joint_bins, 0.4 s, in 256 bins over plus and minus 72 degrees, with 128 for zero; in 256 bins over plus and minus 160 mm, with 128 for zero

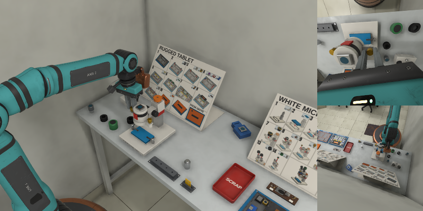R joints -12 -10 114 -4 77 -3, 541 92 161, 0 -7 -100, -27 96 -7, 19. Base. Camera 28 -745 934, 49 61 -62, 77 -64 -3

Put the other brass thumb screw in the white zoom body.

128 128 128 128 128 197 37 128 128 128
